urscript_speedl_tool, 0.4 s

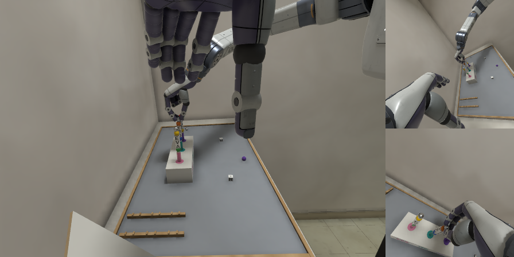R -63 214 613, -1 100 0, -99 -1 15, 3, tips 14 36 124, 24 56 125, 6 51 124, -10 43 56, -22 42 51. L 15 45 198, -11 97 23, 39 26 -88, 96, tips 15 12 123, 21 -106 124, 4 -106 125, -13 -107 122, -28 -104 102. Base. Camera 408, -3 39 92, 100 7 0

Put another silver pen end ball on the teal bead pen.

speedl(in_tool([-0.001, 0.000, -0.007, 0.00, 0.00, 0.00]), a=5) # right
rq_move(255) # right
set_thumb([0.000, 0.000, 0.000]) # right
set_index([0.000, 0.000, 0.000]) # right
set_middle([0.000, 0.000, 0.000]) # right
set_ring([0.000, 0.000, 0.000]) # right
set_little([0.000, 0.000, 0.000]) # right
speedl(in_tool([0.000, 0.000, 0.000, 0.00, 0.00, 0.00]), a=5) # left
rq_move(0) # left
set_thumb([0.000, 0.000, 0.000]) # left
set_index([0.000, 0.000, 0.000]) # left
set_middle([0.000, 0.000, 0.000]) # left
set_ring([0.000, 0.000, 0.000]) # left
set_little([0.000, 0.000, 0.000]) # left
set_base([0.000, 0.000, 0.000])
